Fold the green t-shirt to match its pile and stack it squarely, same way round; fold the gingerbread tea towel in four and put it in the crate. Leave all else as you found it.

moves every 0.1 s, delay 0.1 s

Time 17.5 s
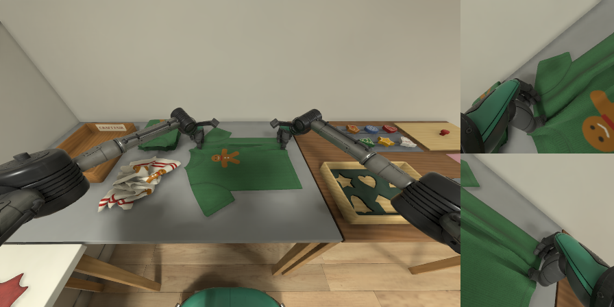C545 R560619385500600500498500600033t515523624i521571625m504572625r488572622l472574609e594565282 L465619384500600500501500400033t515477624i521429625m504429625r488428622l472426609e420557288 E500536

Rt499500500i500498500m500498500r500498500l500498500 Lt500500501i501500500m500501500r500502500l500502500
Rt500506500m500499500r500495500l500495500 Lt500491498i500504499r500506500l500506500
Rt502519496i500491498m500496499 Lt501482496i499508498m500504499
Rt503529491i500486496m500493498r500496500 Lt502478494i499510498m500506499r500505500l500504500
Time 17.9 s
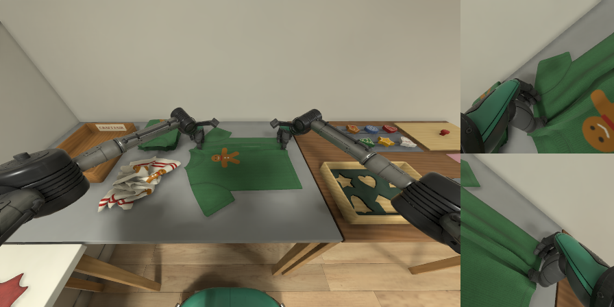C545 R560619385500600500498500600030t515525624i521570625m504571625r488569622l472570609e594565282 L465619384500600500501500400029t515474624i521431625m504430625r488432622l472430609e420557288 E500536

Rt503530488i499484495m500491498r500497500l500497500 Lt502481494i500510498m500506499l500502500
Rt502518493m500492499r500496500l500496500 Lt502482493i500511497m500507498r500503500l500503500
Ri500491497m500495499r500496500l500496500 Lt501487495i500510498m500506499r500504500l500504500
Rt501510496i500490498m500496499r500496500l501496500 Lt501490496m500505499r500504500l501504500
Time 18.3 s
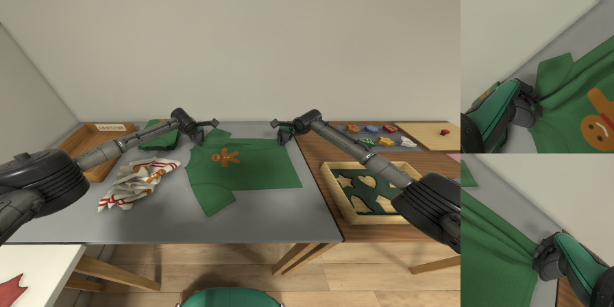C545 R560619384500600500498500600000t517547619i520561623m504562623r488564622l472566609e594565282 L465619383500600500501500400001t517454619i521440623m504438623r488436622l472434609e420557288 E500536

Rt501511495i500489497m500496499r500496500l501496500 Lt501487495i499511497m500505499r500504500l501504500
Ri499488497m500496499 Lt501486494i499512496m500506499r500504500l500504500
Rt502515493i499486496m500495499r500497500l500497500 Lt501483492i499514495m500507498
Rt502519490i499483494m500494498 Lt502481490i500516494m501507497r500503500l500503500
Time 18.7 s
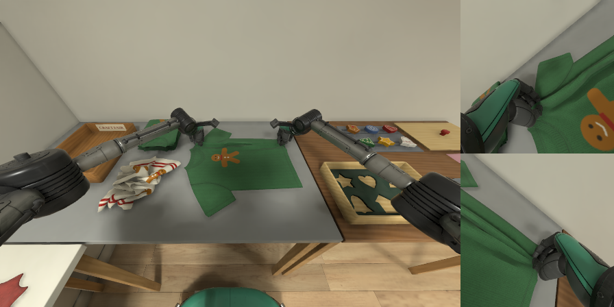C545 R560619385500600500498500600000t517546619i521560624m504560623r488560622l473562609e594565282 L465619384500600500501500400000t517454620i520440624m504441624r488441622l472439609e420557288 E500536

Rt503521489i500482493m500493498r500498500l500498500 Lt502479489i500517493m501507497
Rt503523488i500481493m500493498r500498500l500498500 Lt503478488i500519493m501508497
Rt503523487i499481492m501493498r500498500l500498500 Lt502477488m500508497r500501500l500501500
Rt503523487i498480492m501492497r500497500l500497500 Lt502477487i498520492m500509497r500501500l500501500
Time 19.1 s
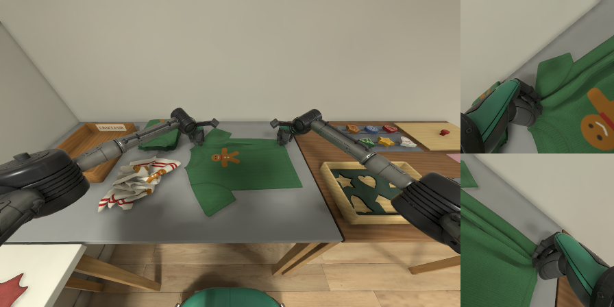C545 R560619385500600500498500600000t517548620i522559625m504558624r488557622l473559609e594565282 L465619384500600500501500400000t518454620i522440625m505442624r488444622l472442609e420557288 E500536

Rt503524486 Lt502476487i497520492r500502500l500502500
Rm500492497r500498500l500498500 Lt502476486m500509496
Rr500498500l500498500 Li500522491r500502500l500502500
Rt503517490i496487494m500491496 Lt503475486
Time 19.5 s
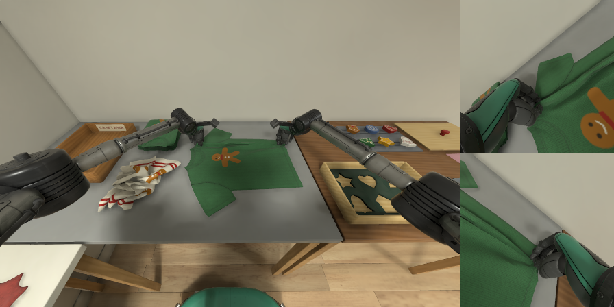C545 R560619385500600500498500600000t516558615i524550622m504555623r488554622l472556609e594565282 L465619384500600500501500400000t517453620i520439625m504443624r488446622l472444609e420557288 E500536

Rt504513492r500498500 Lm501509496
Rt500482509i498507503m500502502r500498500l500497500
Rt500485509i498503503m500499502r500495500l500494500 Li495522491r500501500l500501500
Rt501487508m500498501r500495500 Lt500474485
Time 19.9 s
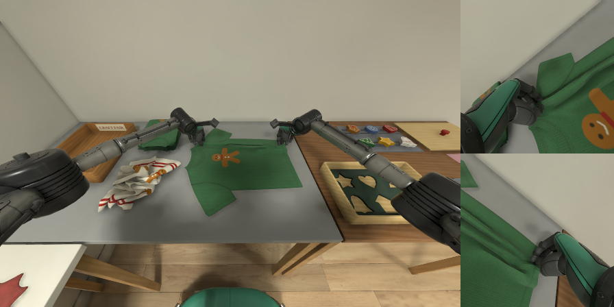C545 R560619384500600500498500600000t514556617i523552623m504555624r488552622l472553610e594565282 L465619384500600500501500400000t520454621i525440625m504445624r488447622l472445609e420557288 E500536

Ri499499501m501496500
Rt501491505i499497500m501495500
Ri499496500m501494500 Li500524490m500507497
R500501500t501484505i499504500m501502499r500510501l500508500
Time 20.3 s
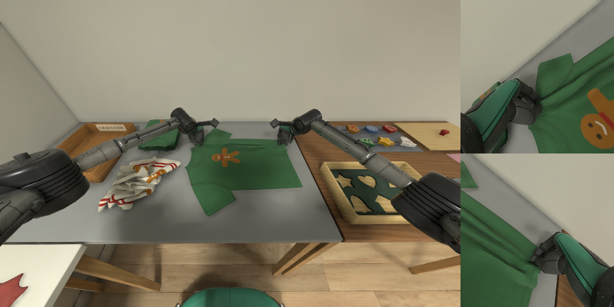C545 R560618385500600501498499600000t514555620i522552626m503554626r488547622l472549609e594565282 L465619384500600501501501400000t518452620i520439626m504446623r488447622l472445609e420557288 E500536

R500499500t501483504i499506500m501504499
R500496500t501485504i499502499m501501498r500505499l500506500 Lr500501500l500501500
R500491500501500500500t501481505i499504500m501504499r500503499l500505500
R499489500i499503500m500503500
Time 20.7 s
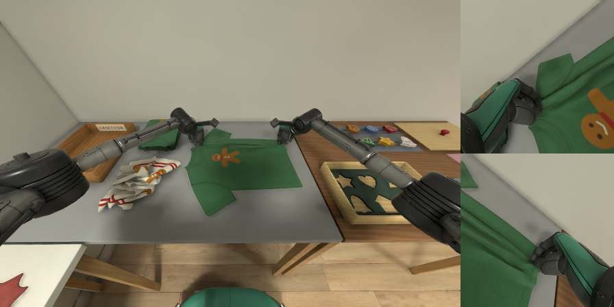C545 R560617384500600500498500600000t514555619i522554625m504555625r488555622l472557609e595564282 L465618384500600501501501400000t518453620i521439626m504447623r488448622l472446609e420557288 E500536

R499490500501500500500t501480505i500505500m500504500r500504500l500505500
R499492500501500500500t501480506i500505501m500504501
R499495499t501477506i499509501m500508501r500505500l500505500
R500497499501500500500t501479506i500508502m500506502r500503500l500503500
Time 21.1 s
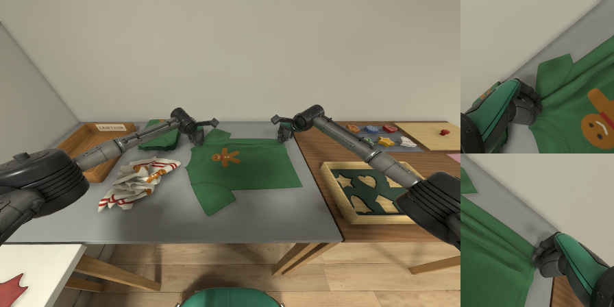C545 R559613384500600502498498600000t514546621i522557625m504557624r488559622l472562609e596563281 L465619384500600501501501400000t518453620i521439626m504447623r488448622l472446609e420557288 E500536

R500498498t500487501i500508500m500507500r500507500l500506500
R500499498501500500500t500496501i500503500m500503500r500503500l500503500
R499499498501500500500t500493501i499507500m500507500r500507500l500507500
R499499498502500500500t501497500i499503500m500503500r500503500l500503500
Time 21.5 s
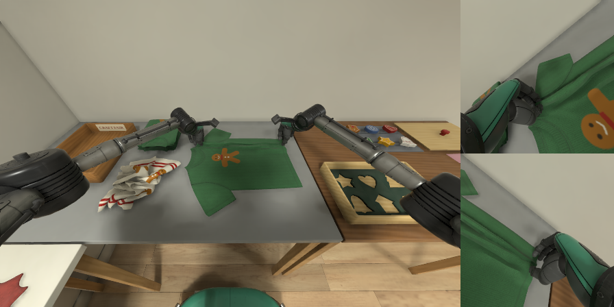C545 R559613384500600504498496600021t515528624i522565625m504565625r488565622l472568609e597564280 L465619384500600501501501400000t518453620i521439626m504447623r488448622l472446609e420557288 E500536

Rt500492500i500507500m500508500r500508500l500507500
R500499499t500498500i500501500m500502500r500502500l500501500
R500499499t500494500i500506500m500506500r500506500l501506500
Rt500494500i500506500m500506500r500505500l501506500
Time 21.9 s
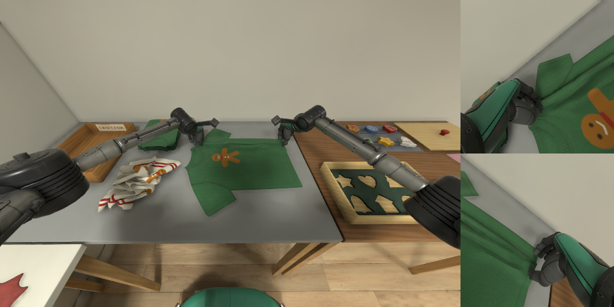C545 R559612383500600505498495600033t515523625i521570625m504571625r488572622l472573610e598564280 L465619384500600501501501400000t518453620i521439626m504447623r488448622l472446609e420557288 E500536

Rr500505500
hold
hold
hold
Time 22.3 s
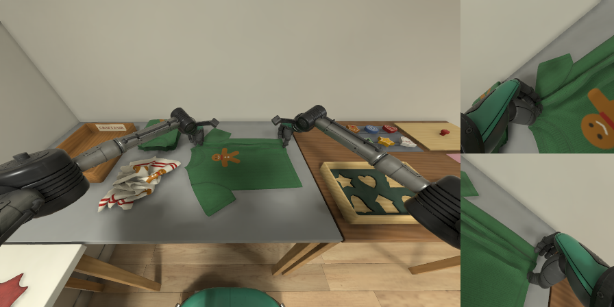C545 R559612383500600505498495600045t515517624i521577625m504577625r488577622l473579610e598564279 L465619384500600501501501400000t518453620i521439626m504447623r488448622l472446609e420557288 E500536

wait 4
R499501501
hold
hold
hold
R500501502t500502500r500498500l500498500
R499503504t501508499i500496500m501498500r500496500l500496500
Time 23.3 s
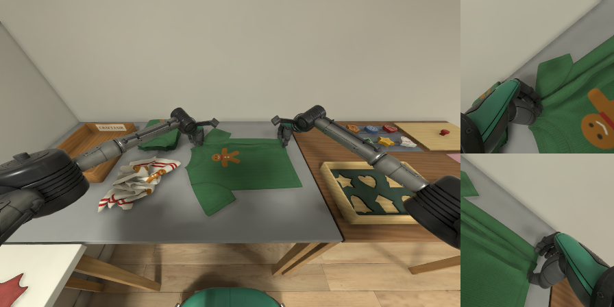C545 R559612383500600505498495600045t515517624i521577625m504577625r488577622l473579610e598564280 L465619384500600501501501400000t518453620i521439626m504447623r488448622l472446609e420557288 E500536

R498505505499500500500t500503500i500498500r500498500l499500500
R499506505t500505500i500497500r500497500l500498500
R499506504t501518496i500490498m500495499e497498504
R500507502t501500500i500499500m499500500l500497500
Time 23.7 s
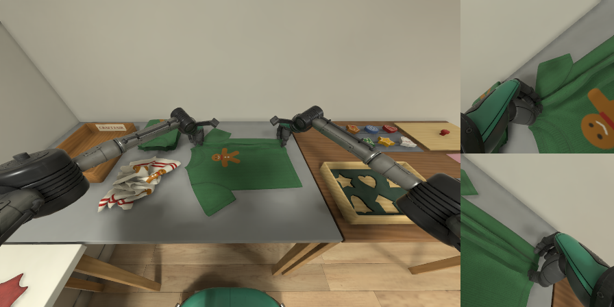C545 R558615385500600504498496600031t515527624i521571625m504574625r488573622l473576610e596564281 L465618384500600501501501400000t518453620i521439626m504447623r488448622l472446609e420557288 E500536

R500507500t500495500i500501500m500498500l500499500
R500508500t499490502i500504501
R500508501
R500507501
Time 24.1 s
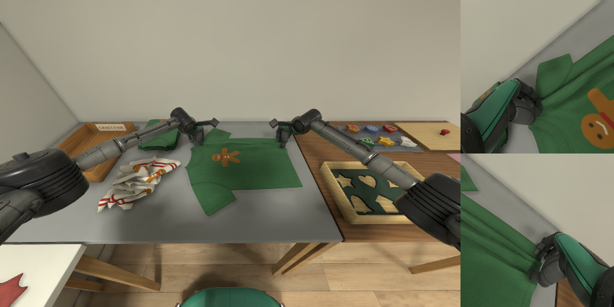C545 R559618385500600504498496600036t515522624i521572625m504573625r488572622l473575610e595564281 L465618384500600501501501400000t518453620i521439626m504447623r488448622l472446609e420557288 E500536

R500506500
R500505500
hold
hold
Rt501504499i500498499r500496500l500496500
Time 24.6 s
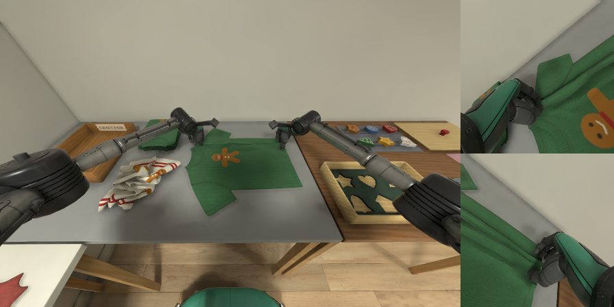C545 R559618385500600504498496600036t515521624i521572626m504572625r488572622l473575610e595565282 L465618384500600501501501400000t518453620i521439626m504447623r488448622l472446609e420557288 E500536

Rt501511498i500494499m500498500r500495500l500494500
Rt502518496i500491498m500496499
Rt502521495i499490498m500495499
R500503500t502523492i499488497m500493498r500498500l500498500
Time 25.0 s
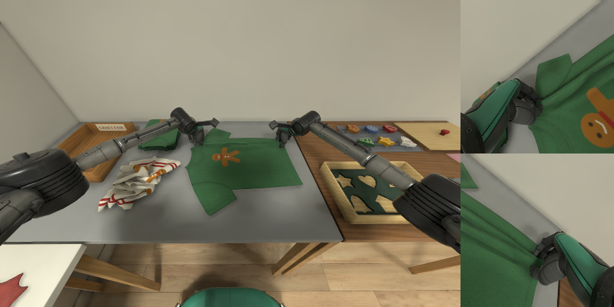C545 R559619385500600504498496600013t516538621i521564624m504569624r488568622l472569610e595565281 L465618384500600501501501400000t518453620i521439626m504447623r488448622l472446609e420557288 E500536

Rt501514495m500494499r500496500l500497500
Rt500502500i500496500r500495500l500496500
Rt499497502i500498500m500499501r500496500l500496500
Rt499496502
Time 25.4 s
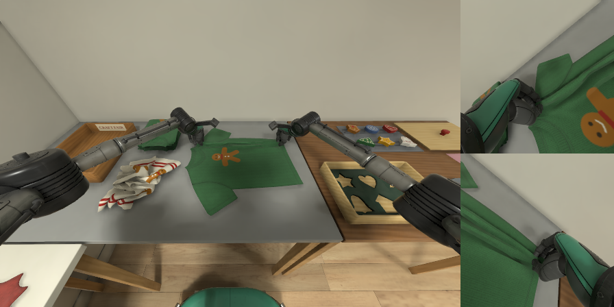C545 R559619385500600505498495600004t517543620i520561624m504564624r488563622l472565610e595565281 L465618384500600501501501400000t518453620i521439626m504447623r488448622l472446609e420557288 E500536

Rt499492503i500501501m500501501r500501500l500501500
Rt499489503i501503501m500500501r500502500
Rt499489503i501504501r500503500l500503500
R500502500499500500500t499494502m500502501r500498500l500498500
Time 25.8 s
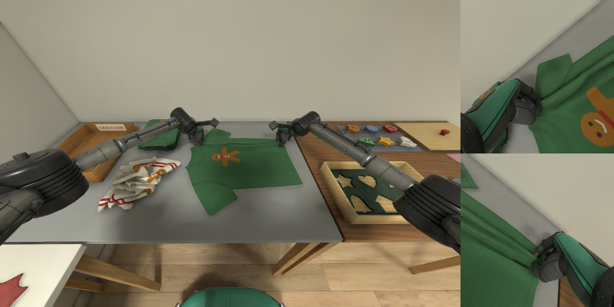C545 R559619385500600505498495600013t515536623i521563625m504564625r488564622l472566610e595565281 L465618384500600501501501400000t518453620i521439626m504447623r488448622l472446609e420557288 E500536

Rt500504500i500497500m499500500r500496500l500496500
Rt501514496i499492498m500497499
Rt502521492i499488496m500495498
Rt503524488i499486495m500493497r500498500l500498500
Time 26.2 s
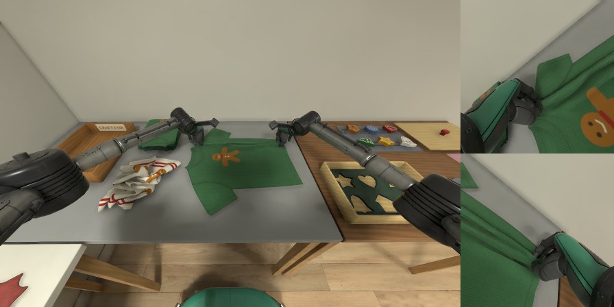C545 R559619385500600504498496600003t516543621i521559624m504562624r488560622l472562610e595565281 L465618384500600501501501400000t518453620i521439626m504447623r488448622l472446609e420557288 E500536

Rt503519491i500488496m500494498
Rt503517492
Rt502516493i499489496r500499500l500499500
Rt502513494i499490497m500497499r500498500l500498500
Rt501509497i499492498m500498500
Rt501506498i500494498
Rt501509497i500492498
Rt502511495i500491497m500497499r500499500
hold
Rl501499500
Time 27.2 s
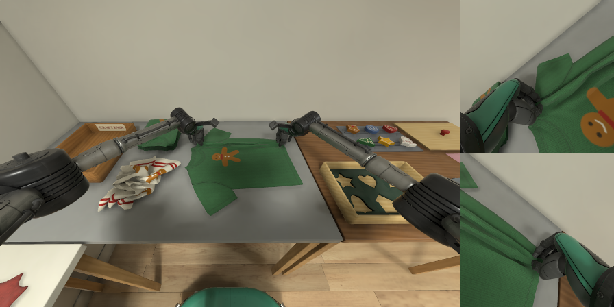C545 R559619385500600504498496600001t516543622i521559625m504560624r488556622l473558610e595565281 L465618384500600501501501400000t518453620i521439626m504447623r488448622l472446609e420557288 E500536

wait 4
R500499500 L500500500
R500496500 L500497500
R500490500 L500491500
R500485500 L500485500
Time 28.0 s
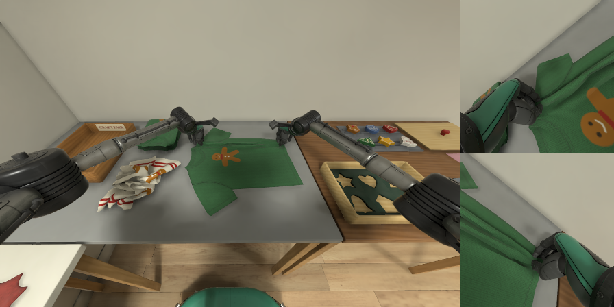C545 R559617384500600504498496600001t516543622i522559625m504560624r488556622l473558610e595564281 L465617383500600500501500400000t518453620i521439626m504447623r488448622l472446609e419557287 E500536

R500480500 L500480500
R501478499 L499479500
R501477500 L500479500
R500479500 L500479500
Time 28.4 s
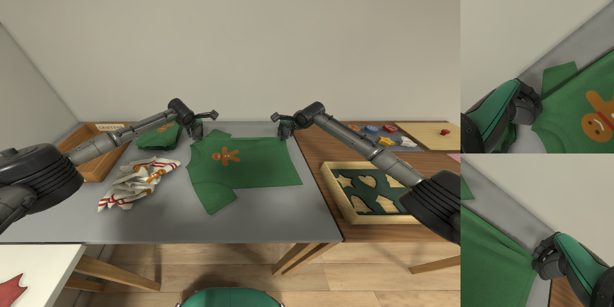C545 R559609385500600504498496600001t516543622i522559625m504560624r488556622l473558610e597562281 L465609383500600500502500400000t518453620i521439626m504447623r488448622l472446609e418554288 E500536

R499480500 L500480500
R500483499 L500483499e497490501
R501487499 L500487499
R501491500 L500492500
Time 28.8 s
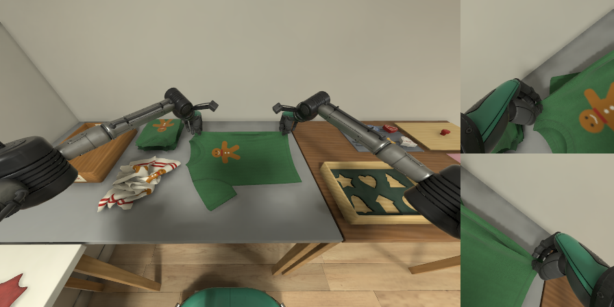C545 R559602385500600504498496600001t516543622i522559625m504560624r488556622l473558610e598560282 L465602383500600500502500400000t518453620i521439626m504447623r488448622l472446609e417550288 E500536

R500495500 L500496500
hold
hold
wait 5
R500496500501500500500 L500496500501500500500
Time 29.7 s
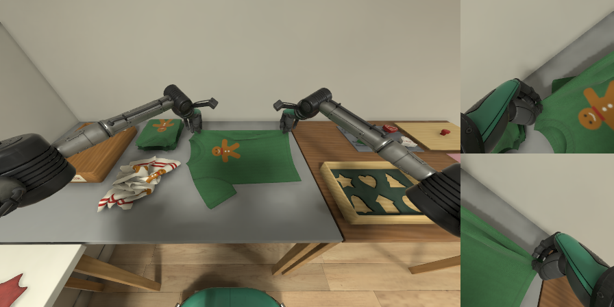C545 R559601385500600504498496600001t516543622i522559625m504560624r488556622l473558610e598559282 L465601383500600500502500400000t518453620i521439626m504447623r488448622l472446609e417550288 E500536

R500490500502500500500 L500491501502500500500
R501482501503500500500 L499483501504500500500
R501476502505500500500 L499476502505500500500
R500470503506500500500e506490499 L499470503507500500500
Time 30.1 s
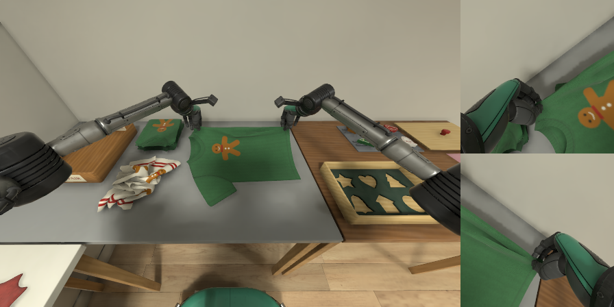C545 R559594385500600508498492600001t516543622i522559625m504560624r488556622l473558610e599558281 L465594384500600505502505400000t519453620i521439626m504447623r488448622l472446609e415548288 E500536

R500466504507500500500e506488500 L500466503508500500500
R501463505508500500500 L500463504509500500500
R501462505508500500500 L500462505509500500500
R500461506508500500500 L500461506509500500500
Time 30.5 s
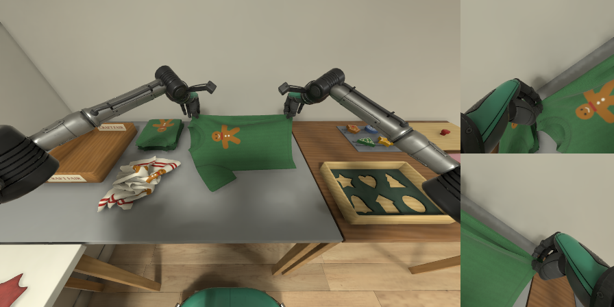C545 R559579388500598519498481598001t516543622i522559625m504560624r488556622l473558610e601553281 L465579387500598518501518402000t519452620i521439626m504447623r488448622l472446609e412544287 E500536

R501462506508500500500 L499462506509500500500e496487499
R500465506508500500500 L499465506509500500500
R500468506508500500500 L500468506508500500500
R500471507507500500500t501511496 L500472507507500500500
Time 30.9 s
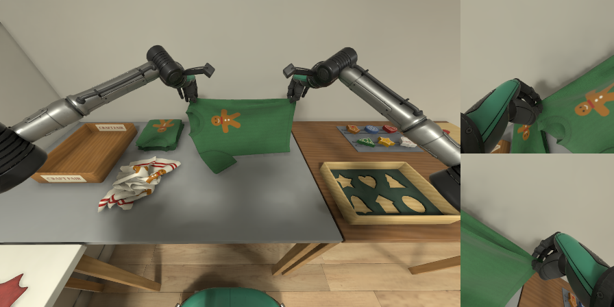C545 R559565391499595530498470595001t516543621i522559625m504560624r488556622l473558610e601550282 L465565390500595530501530405000t519452620i521439626m504447623r488448622l472446609e411540287 E500536

R500473509507500500500 L500474508507500500500
R500475511507500500500 L500475510508500500500
R500474512508500500500m501497499 L500473512508500500500
R500473513508500500500t501511495 L500473514508500500500
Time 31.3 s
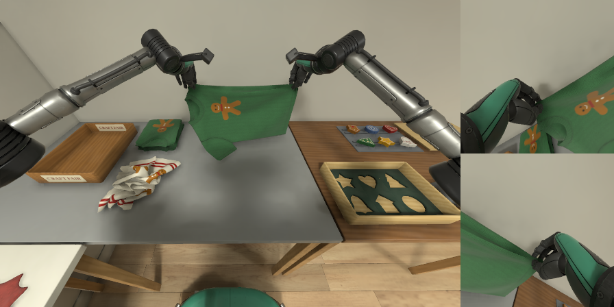C545 R559554396499592540498460592001t516544622i522559625m504560624r488556622l473558610e600548284 L465554394499592540501540408000t519452620i521439626m504447623r488448622l472446609e413538288 E500536

R500473514508500500500 L500474515508500500500e506491503
R500474515508500500500i499490497 L500475515508500500500e507490504
R500475516508500500500 L500474515508499500500
R500476515508500500500 L500475515508499500500
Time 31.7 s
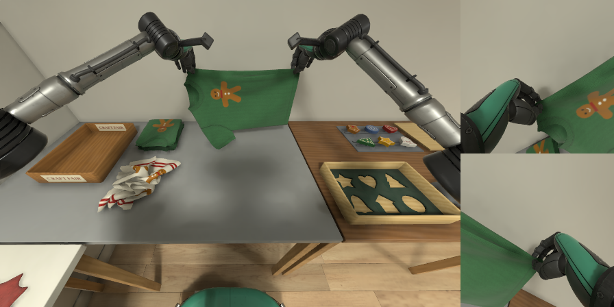C545 R559542403499587550498450587001t516544622i522559625m504560624r488556622l473558610e596545287 L464543401499587550501550413000t519452620i521439626m504447623r488448622l472446609e416534289 E500536

R500478514508501500500m500496499r500499500e493490506 L500477515508500500500
R500479513507501500500 L499480514507500500500
R500481512506500500500 L500482513506500500500
R500485511505500500500t501512496l500499500 L500484511505500500500
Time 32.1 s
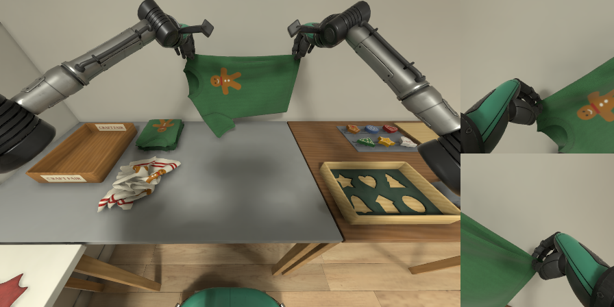C545 R559534409499582558498442582000t516544622i522559625m504559625r488555622l473558610e593541289 L464534408499582558501558418000t519452620i521439626m504447623r488448622l472446609e420532291 E500536

R500487509505500500500 L501487509505500500500
R501491506 L500491506
R500494504502500500500t502512495i499489496m500495498r500499500l500499500 L500494504502500500500
hold
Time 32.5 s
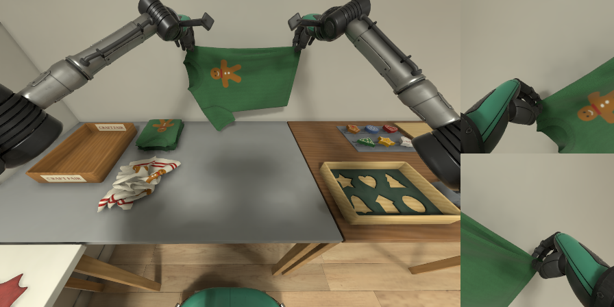C545 R559530412499579561498439579000t516544622i522560625m504559625r488555622l473557610e590539291 L464530411499579561501561421000t519452620i521439626m504447623r488448622l472446609e422531292 E500536

hold
hold
hold
hold
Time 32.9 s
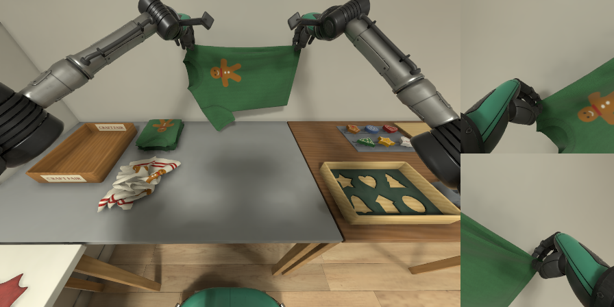C545 R559530413499579562498438579000t516544622i522560625m504559625r488554622l473556610e590539291 L464530411499579561501561421000t519452620i521439626m504447623r488448622l472446609e422531292 E500536

hold
hold
hold
hold
hold
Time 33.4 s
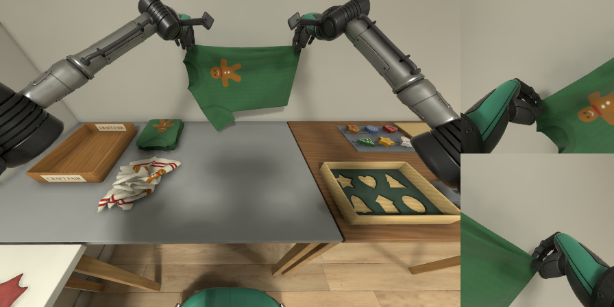C545 R559530413499579562498438579000t516544622i522560625m504559625r488554622l473556610e590539291 L464530411499579561501561421000t519452620i521439626m504447623r488448622l472446609e422531292 E500536

hold
R500502497 L500502497
R500506494 L500506494
R500511490 L500511490
R500514488499500500500 L500515487499500500500
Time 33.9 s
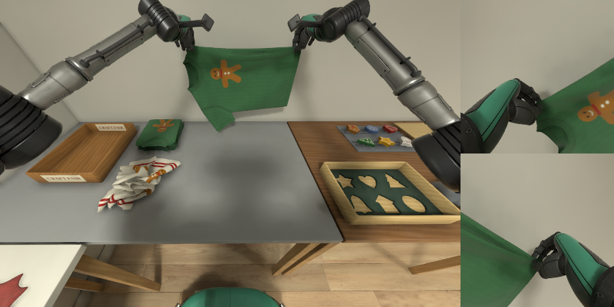C545 R559532411499579562499438579000t516544622i522560625m504559625r488554622l473556610e592542289 L464532410499579562501562421000t519452620i521439626m504447623r488448622l472446609e420532291 E500536

R501517486 L500517486
R500518484499500500500 L500518485498500500500
R500519483498500500500 L500519483e485507493
R500518483 L500519482e485506493
